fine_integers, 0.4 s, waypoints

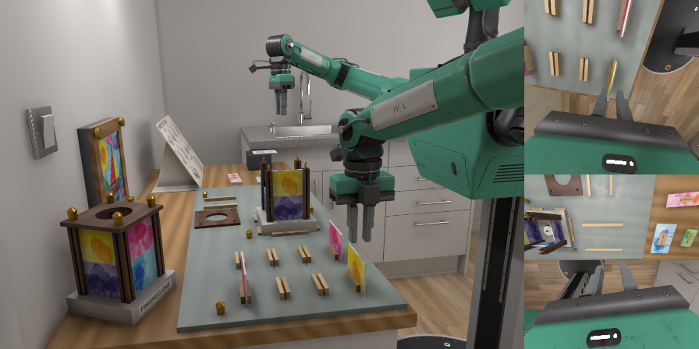R 468 -402 1111, 0 1 -100, 18 -98 -1, 31. L 426 222 923, 0 0 -100, -100 -3 0, 17. Base. Camera 688 881 1225, -11 -96 -25, -99 12 -3
46776,-40176,111117,-31173,-2806,37,3146,42582,22227,92260,22488,-21903,52,1704,0,0,0

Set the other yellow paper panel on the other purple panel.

46839,-40194,111089,-31174,-2807,45,3146,42861,22150,87965,22284,-22108,26,1704,-9,11,3
